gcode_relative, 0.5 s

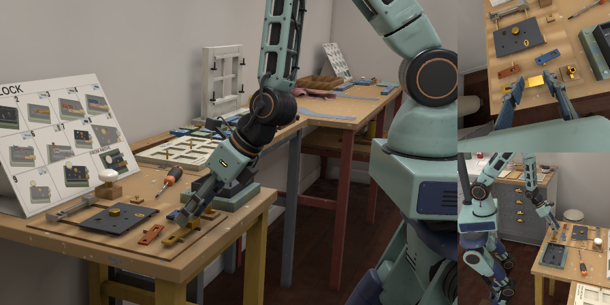R 472 -18 41, 53 -22 -82, -40 -92 -1, 52. Base. Camera 410 1008 429, -1 -97 -25, -100 0 4

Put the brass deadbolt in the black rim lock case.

G91 G1 X-0.4 Y0.0 Z0.0 A0.0 B0.0 C0.0 S23.4
